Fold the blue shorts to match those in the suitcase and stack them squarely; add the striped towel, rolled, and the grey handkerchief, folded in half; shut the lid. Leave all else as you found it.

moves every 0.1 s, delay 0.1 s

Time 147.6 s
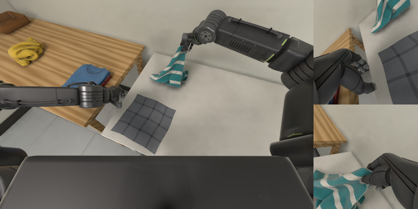C560 R533588377482598507489491599000t513538605i520546606m501544606r489538602l477540592e600549299 L456615320500600500483500401034t512484605i518437605m503437605r489437602l477436592e383550275 E500560

R501462499e499467501 L500463499e500467500
R501464499e499468501 L500464499e500467500
R501467499e499469501 L500467499e500468501
R500468499e499469501 L501468499e501469501
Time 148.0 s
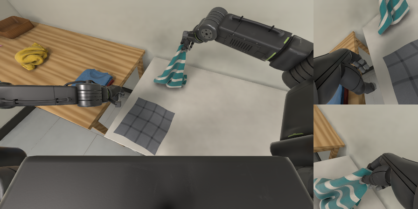C560 R533586377482598507489491599000t513538605i520546607m501544606r489538602l477540592e600548299 L456613320500600500483500401034t512484605i518437605m503437605r489437602l477436592e383549275 E500560

R500469499e499469501 L501469499e501469501
R500468498e499469501 L501469499e501469501
R500468498e499469501 L500469499e501469501
R500468499e499470501 L500469499e500469501
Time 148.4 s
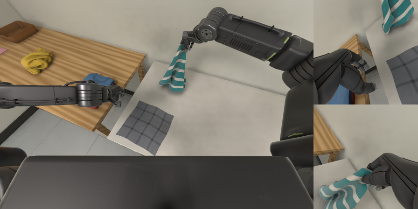C560 R533586377482598507489491599000t513538605i520546607m501544606r489538602l477540592e600548299 L456613320500600500483500401034t512484605i518437605m503437605r489437602l477436592e383549275 E500560

R500468499e499470501 L500468499e500469501
R500468499e499470501 L500468499e501469501
R501467499e499469501 L500467499e500468501
R501468499e499469501 L500468499e501468501
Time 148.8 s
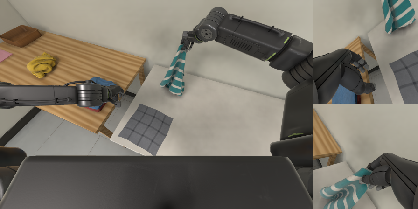C560 R533586377482598507489491599000t513538605i520546607m501544606r489538602l477540592e600548299 L456613320500600500483500401034t512484605i518437605m503437605r489437602l477436592e383549275 E500560

R501468498e499469501 L500469499e501469501
R500468498e499469501 L501469499e501469501
R500468498e499469501 L501468499e501469501
R500469499e498469501 L501468499e500469502
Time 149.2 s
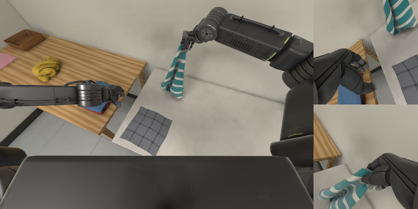C560 R533586377482598507489491599000t513538605i520546607m501544606r489538602l477540592e600548299 L456614320500600500483500401034t512484605i518437605m503437605r489437602l477436592e383549275 E500560

R500471499e499471501 L500471499e500472501
R500470499e498472501 L500471498e500471501
R500472499e499474501 L500473498e500473501
R500472498e499473501 L500472499e501472501
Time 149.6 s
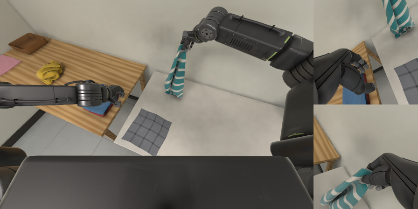C560 R533586377482598507489491599000t513538605i520546607m501544606r489538602l477540592e600548298 L456613320500600500483500401034t512484605i518437605m503437605r489437602l477436592e383549275 E500560

R501474498e499473501 L500474499e501472502
R501476498e499474501 L500477499e501473502
R501481499e499479501 L501482499e501479503
R500487499 L501487498e501486502
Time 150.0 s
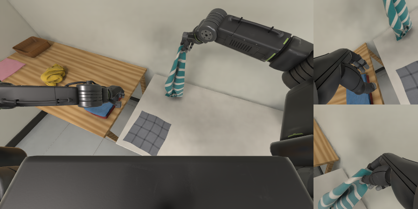C560 R533587377482598507489491599000t513538605i520546607m501544606r489538602l477540592e600548298 L456615320500600500483500401034t512484605i518437605m503437605r489437602l477436592e383549275 E500560

hold
L500496499
hold
hold
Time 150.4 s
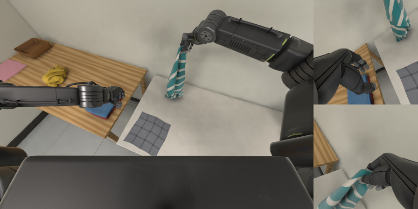C560 R533587377482598507489491599000t513538605i520546607m501544606r489538602l477540592e600547298 L456615320500600500483500401034t512484605i518437605m503437605r489437602l477436592e383549275 E500560

hold
hold
hold
hold
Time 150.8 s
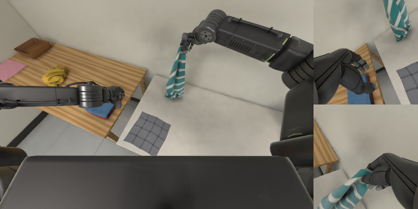C560 R533587377482598507489491599000t513538605i520546607m501544606r489538602l477540592e600547298 L456615320500600500483500401034t512484605i518437605m503437605r489437602l477436592e383548275 E500560

hold
hold
hold
B499498499
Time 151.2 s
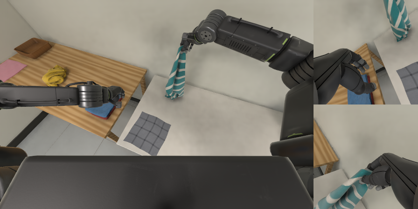C560 R533587377482598507489491599000t513538605i520546607m501544606r489538602l477540592e600547298 L456615320500600500483500401034t512484605i518437605m503437605r489437602l477436592e383548275 E500560

B497491494
B494481487
B491470481
B488461475
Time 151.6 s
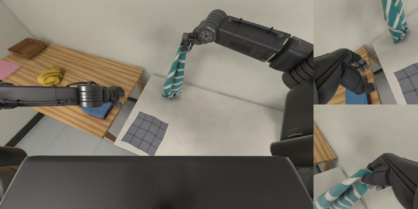C560 R534587377482598507489491599000t513538605i520546607m501544606r489538602l477540592e600547299 L458615320500600500483500401034t512484605i518437605m503437605r489437602l477436592e384548274 E500560

B486454469
B483448465
B481443462
B480440460
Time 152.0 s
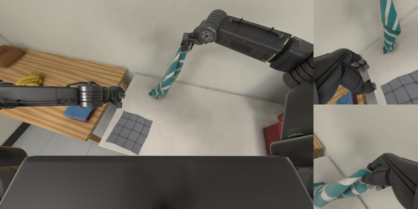C560 R533587376481598507489491599000t513538605i520546607m501544606r489538602l477540592e596547300 L457615320500600500483500401034t512484605i518437605m503437605r489437602l477436592e379548274 E500560

B480439459
B480439459
B481441460
B482445463
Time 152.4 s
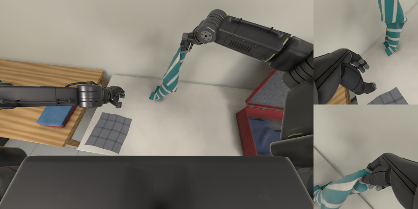C560 R533587377481598507489491599000t513538605i520546607m501544606r489538602l477540592e595547301 L456615320500600500483500401034t512484605i518437605m503437605r489437602l477436592e378548274 E500560

B484450467
B486457471
B488465476
B492473482
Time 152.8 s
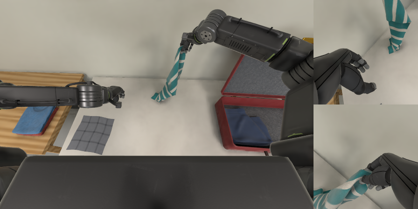C560 R532587377481598507489491599000t513538605i520546607m501544606r489538602l477540592e595547300 L456615320499600500483500401034t512484605i518437605m503437605r489437602l477436592e379548275 E500560

B495483489
hold
hold
hold
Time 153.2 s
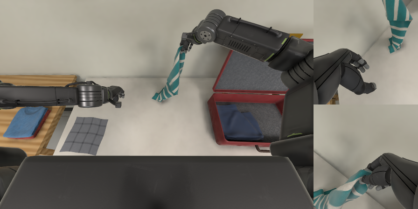C560 R532587377481598507489491599000t513538605i520546607m501544606r489538602l477540592e597547299 L455615321499600500483500401034t512484605i518437605m503437605r489437602l477436592e381548275 E500560

hold
hold
hold
hold
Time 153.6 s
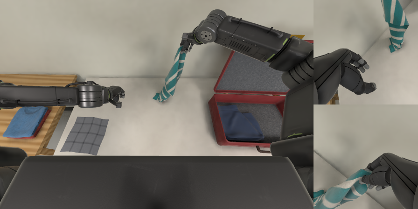C560 R533587377482598507489491599000t513538605i520546607m501544606r489538602l477540592e600547298 L457615320500600500483500401034t512484605i518437605m503437605r489437602l477436592e383548275 E500560

hold
hold
hold
hold
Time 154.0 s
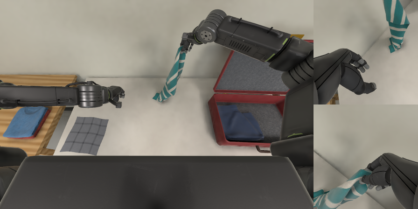C560 R533587377482598507489491599000t513538605i520546607m501544606r489538602l477540592e600547298 L456615320500600500483500401034t512484605i518437605m503437605r489437602l477436592e383548275 E500560

hold
hold
hold
hold
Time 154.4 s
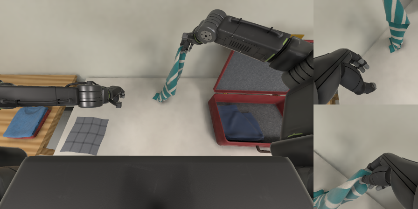C560 R533587377482598507489491599000t513538605i520546607m501544606r489538602l477540592e599547299 L456615320500600500483500401034t512484605i518437605m503437605r489437602l477436592e383548275 E500560

hold
hold
hold
hold
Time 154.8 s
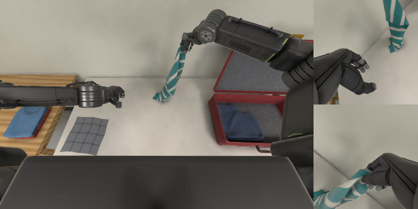C560 R533587377482598507489491599000t513538605i520546607m501544606r489538602l477540592e600547298 L456615320500600500483500401034t512484605i518437605m503437605r489437602l477436592e383548275 E500560

hold
hold
hold
hold
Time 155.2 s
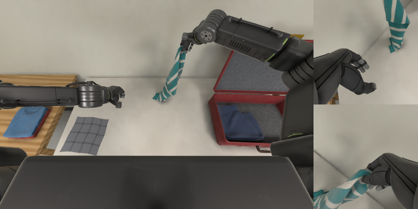C560 R533587377482598507489491599000t513538605i520546607m501544606r489538602l477540592e600547298 L456615320500600500483500401034t512484605i518437605m503437605r489437602l477436592e383548275 E500560

hold
hold
hold
hold
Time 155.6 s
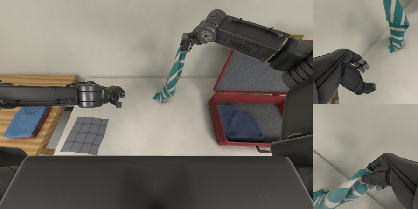C560 R533587377482598507489491599000t513538605i520546607m501544606r489538602l477540592e600547298 L456615320500600500483500401034t512484605i518437605m503437605r489437602l477436592e383548275 E500560

hold
hold
hold
hold
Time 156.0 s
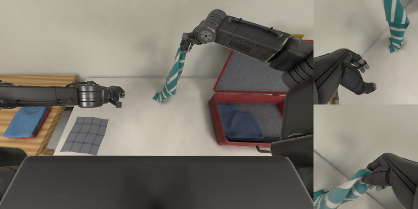C560 R533587377482598507489491599000t513538605i520546607m501544606r489538602l477540592e600547298 L456615320500600500483500401034t512484605i518437605m503437605r489437602l477436592e383548275 E500560

hold
hold
hold
hold
hold
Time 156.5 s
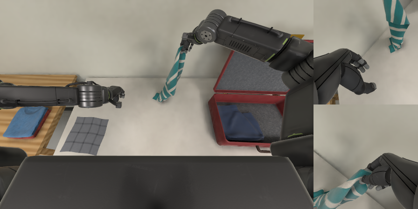C560 R533587377482598507489491599000t513538605i520546607m501544606r489538602l477540592e600547298 L456615320500600500483500401034t512484605i518437605m503437605r489437602l477436592e383548275 E500560

hold
hold
hold
hold
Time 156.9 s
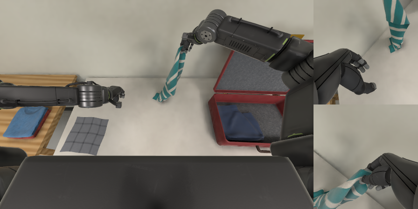C560 R533587377482598507489491599000t513538605i520546607m501544606r489538602l477540592e600547298 L456615320500600500483500401034t512484605i518437605m503437605r489437602l477436592e383548275 E500560

hold
hold
hold
hold
hold
